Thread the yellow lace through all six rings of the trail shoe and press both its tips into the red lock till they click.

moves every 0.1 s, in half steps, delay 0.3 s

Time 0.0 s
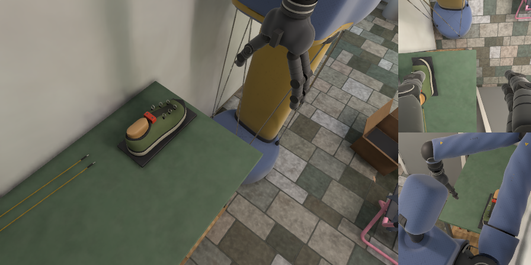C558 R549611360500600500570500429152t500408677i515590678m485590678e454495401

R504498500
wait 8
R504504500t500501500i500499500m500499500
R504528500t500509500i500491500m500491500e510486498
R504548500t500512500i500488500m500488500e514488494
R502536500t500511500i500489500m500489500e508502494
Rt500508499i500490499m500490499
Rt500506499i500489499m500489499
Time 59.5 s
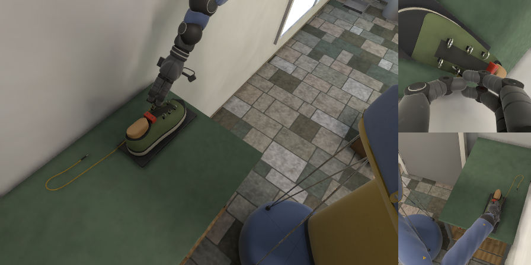C558 R471673389456576452491443419000t500493658i515506661m485505659e586557490

hold
hold
Rt500501499i500498498m500501500
Rt500497500i500503499m500505501
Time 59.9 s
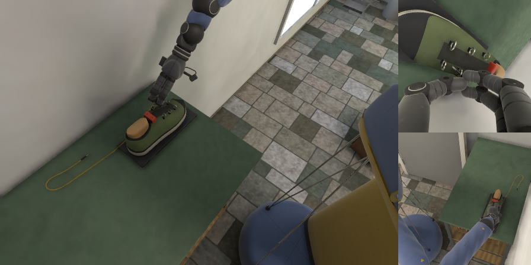C558 R472673389455573449491439421000t500493658i515506661m485505659e588558491

Rt500492500i500508499m500509501
Rt500490501i500510500m500510501
Rt500490501
Rt500491502
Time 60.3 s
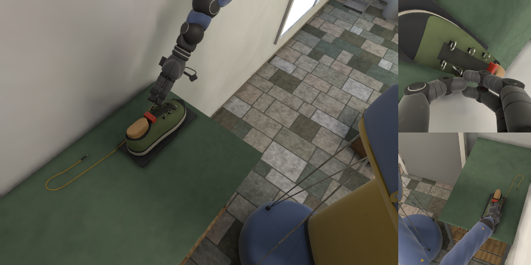C558 R472673389455573448491439421000t500492658i515507660m485507659e588558491

Rt500493501
Rt500497501
Rt500501500
Rt500503500
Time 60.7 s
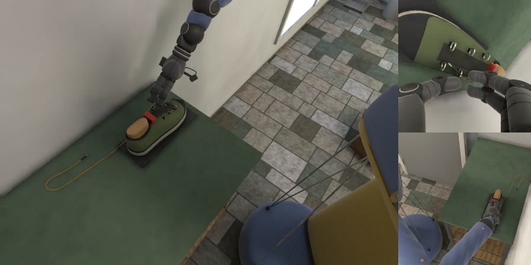C558 R472673389455573449491439421012t500481659i515516660m485516660e588558491

hold
hold
R504492502496494506500i500499500m500499500
R508488504490488514500t500504498i500497499m500497499
R518492509485482520500t500501499i500499499m500499499
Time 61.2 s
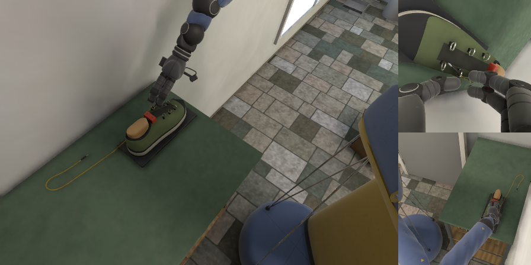C558 R472673389455573449491439421012t500481659i515516660m485516660e588558491

R522500509481478523500t500504498i500497499m500497499
R520508509481480525500t500501500i500499500m500499500
R516512505483482523500t500504499i500497499m500497499
R508508500489488516500t500498501i500501501m500501501
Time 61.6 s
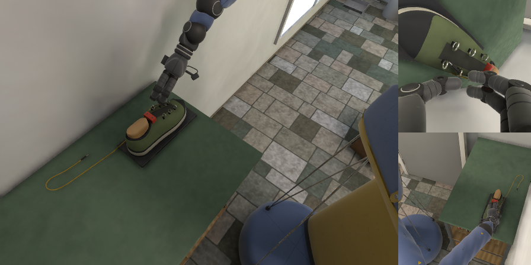C558 R474672390454566440503434425008t500484658i515514660m485514659e593559492

R504500498t500499501i500501501m500501501
hold
Rt500500501
R502498498
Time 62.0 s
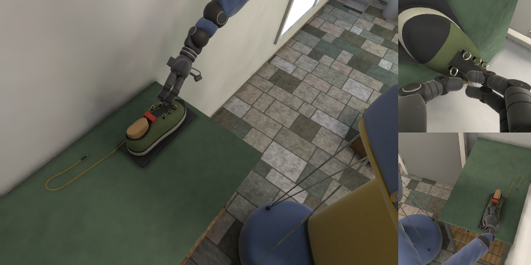C558 R477674391454551428523428434004t500486657i515513659m485512659e596562493

R498502498498496500500
R496506496498490500500
R496506496500490502500
R496506496500492502500
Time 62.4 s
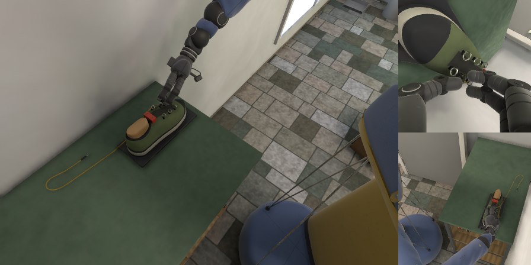C558 R477674391453551428523428435006t500485659i515514660m485513660e597563493

R498504496
R498502494
hold
hold
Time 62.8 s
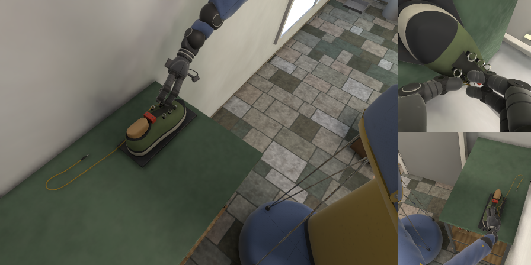C558 R476676391458550424528428437006t500485659i515514660m485513660e593564492

Rt500504500i500496500m500496500
Rt500505500i500495500m500495500
Rt500505500i500495500m500495500
Rt500504500i500495500m500496500
Rt500501499i500499499m500499499
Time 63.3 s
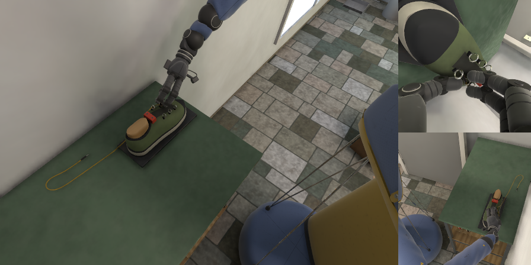C558 R475676390458550424528427437005t500485659i515513660m485513660e592564492

Rt500504497i500498498m500497498
Rt500507494i500496496m500496496
Rm500496497
Rt500508495i500494497m500495498
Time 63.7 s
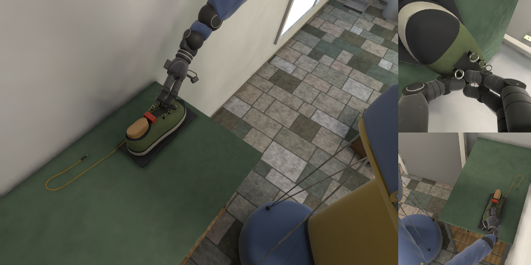C558 R475676390458550424528427437000t500489659i515508660m485508660e592564492

hold
hold
Rt500508495
Rt500509495
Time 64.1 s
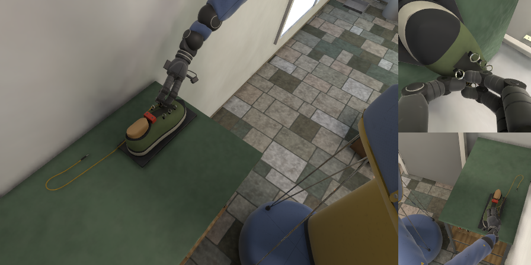C558 R475677390458550424528427437000t500490658i515507658m485504657e592564492

hold
Ri500494497
R502494496508492494500
R502494496520484489500e464474491
